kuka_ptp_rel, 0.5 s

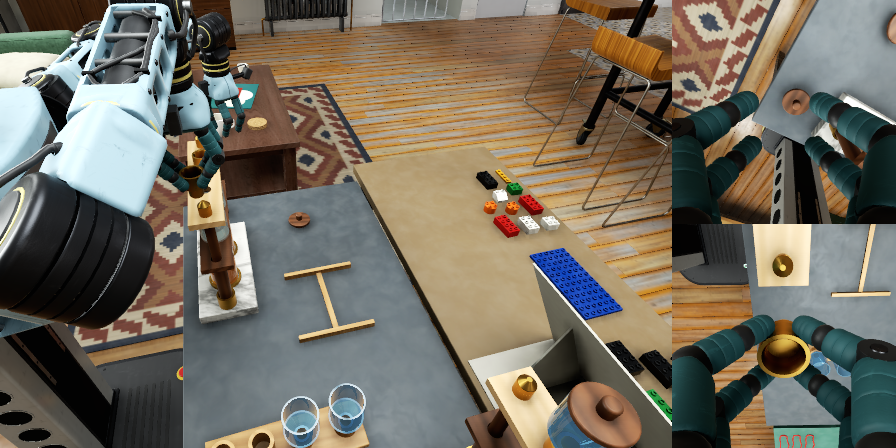R joints 125 32 -83 108 127 -104 83, 333 -73 384, 0 -2 -100, 100 0 0, 11, tips 19 -14 130, 19 13 130, -19 13 130, -19 -13 130. L joints 111 85 -97 119 -82 102 -25, 382 362 230, 0 0 -100, 50 -87 0, 33, tips 18 25 131, 19 -25 131, -19 -25 131, -19 24 131. Torso joints 582. Base. Camera 405 -601 731, 20 72 -67, 97 -25 2

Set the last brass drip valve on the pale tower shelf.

R: PTP_REL {A1 -2.16, A2 -16.42, A3 -4.28, A4 -7.28, A5 -3.81, A6 8.41, A7 4.86}
R: GRIP(0.4)
L: PTP_REL {A1 -0.06, A2 -0.06, A3 -0.05, A4 0.10, A5 -0.06, A6 -0.10, A7 0.15}
SET_torso({t1 0.9})
